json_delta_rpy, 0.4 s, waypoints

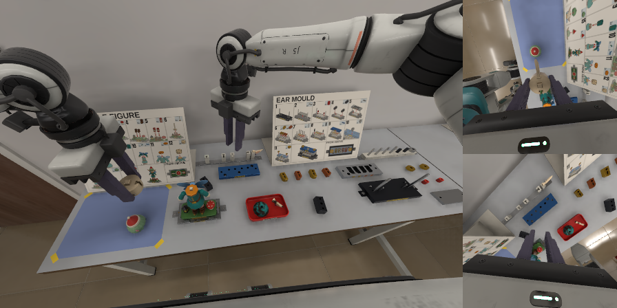R 504 -46 968, -1 0 -100, -71 -70 1, 27. L 367 226 975, 0 1 -100, 100 4 0, 50. Base. Head -5 48. Camera 148 -7 1316, 67 -6 -74, -9 -100 0

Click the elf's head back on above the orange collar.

{"right": {"position": {"x": 41.1, "y": -46.1, "z": 0.0}, "rotation": {"roll": 0.1, "pitch": -0.6, "yaw": -16.5}}, "left": {"position": {"x": 10.2, "y": -94.0, "z": -0.4}, "rotation": {"roll": -0.5, "pitch": -0.2, "yaw": 0.0}, "grip": 0.31}}
